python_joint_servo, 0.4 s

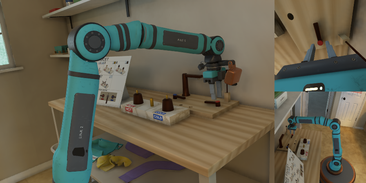R joints 7 11 92 -4 76 79, 762 -100 70, 1 -6 -100, 100 8 1, 36. Base. Camera -113 -763 382, 54 81 -23, 81 -58 -11
arm.servo_j([0.123, 0.188, 1.609, -0.061, 1.321, 1.384])
arm.gripper.move(0.036)
base.move(0.000, 0.000, 0.000)

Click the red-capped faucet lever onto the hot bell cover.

arm.servo_j([0.125, 0.196, 1.640, -0.062, 1.282, 1.384])
